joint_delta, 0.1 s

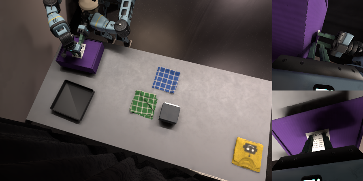R joints 134 -3 -96 45 -78 93 46, 635 1 906, 0 0 -100, 3 -100 0, 32. L joints 119 12 -101 119 7 -107 13, 548 -2 915, 98 3 -22, 22 1 98, 15. Torso joints 306. Base. Camera 1150 647 2142, -28 -12 -95, -27 96 -4

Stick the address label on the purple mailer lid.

R498499500498500499498500 L497500514513521489494500 B500500500
